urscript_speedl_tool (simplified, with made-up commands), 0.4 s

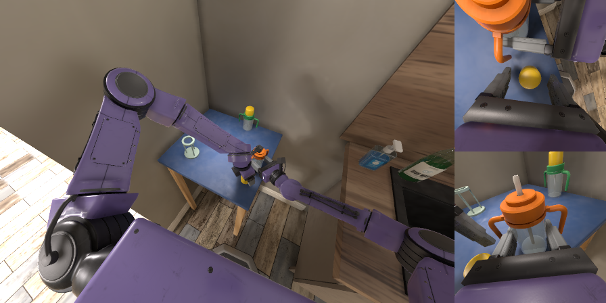R 145 603 421, -48 24 85, 87 0 49, 56. L 87 607 335, 22 97 13, 45 1 -89, 76. Base. Head 22 52. Camera 648, 0 79 61, 100 0 0

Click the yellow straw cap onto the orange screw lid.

right: speedl(in_tool([0.000, 0.000, 0.000, 0.00, 0.00, 0.00]), a=5)
right: rq_move(119)
left: speedl(in_tool([-0.010, 0.002, 0.037, 0.02, 0.09, -0.08]), a=5)
left: rq_move(48)
set_base([0.000, 0.000, 0.000])
set_head([0.00, 0.00])
